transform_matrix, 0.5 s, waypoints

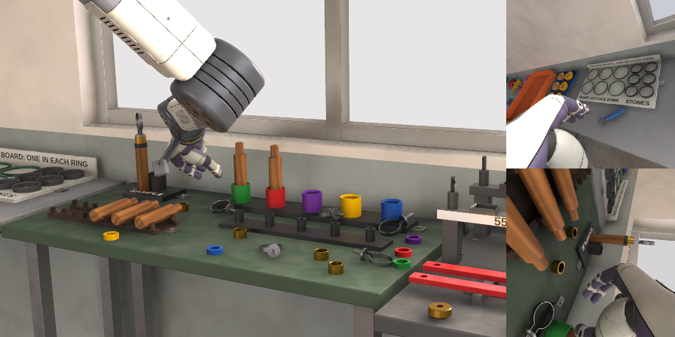R 548 -522 881, 39 -64 -66, 84 55 -4, 36, tips 15 21 124, 24 72 126, 6 72 126, -10 40 66, -21 39 60. L 610 -5 1147, 0 0 -100, -100 0 0, 96, tips 15 12 123, 21 -106 124, 4 -106 125, -13 -107 122, -28 -104 102. Base. Camera -955 -277 1220, 95 -21 -22, -23 -97 -3
right matrix: -0.384 0.838 0.389 0.548 0.540 0.545 -0.641 -0.522 -0.749 -0.036 -0.662 0.881; gripper: 0.036; thumb: 0.015 0.021 0.124; index: 0.024 0.072 0.126; middle: 0.006 0.072 0.126; ring: -0.010 0.040 0.066; little: -0.021 0.039 0.060
left matrix: -0.001 -1.000 -0.001 0.610 -1.000 0.001 0.000 -0.005 0.000 0.001 -1.000 1.147; gripper: 0.096; thumb: 0.015 0.012 0.123; index: 0.021 -0.106 0.124; middle: 0.004 -0.106 0.125; ring: -0.013 -0.107 0.122; little: -0.028 -0.104 0.102
base: 0.000 0.000 0.000

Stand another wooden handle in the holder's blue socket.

right matrix: -0.620 0.777 0.111 0.545 0.747 0.628 -0.220 -0.432 -0.241 -0.053 -0.969 0.877; gripper: 0.035; middle: 0.006 0.072 0.125
left matrix: -0.001 -1.000 0.000 0.609 -1.000 0.001 -0.001 -0.005 0.001 0.000 -1.000 1.147
